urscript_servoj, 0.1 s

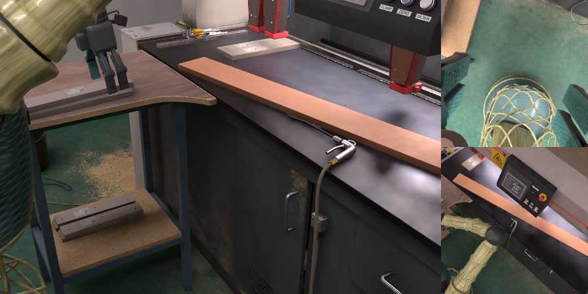R joints 127 3 72 125 106 60 -69, 426 201 576, 14 3 -99, 5 -100 -2, 95. Torso joints 664. Camera 86 -926 1005, 44 77 -47, 87 -50 0
servoj([2.2116, 0.0496, 1.2587, 2.1737, 1.8483, 1.0499, -1.2087])
rq_move(39)
set_torso([0.664])

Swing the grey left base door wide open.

servoj([2.2087, 0.0739, 1.1584, 2.2162, 1.6700, 0.9906, -1.1629])
rq_move(52)
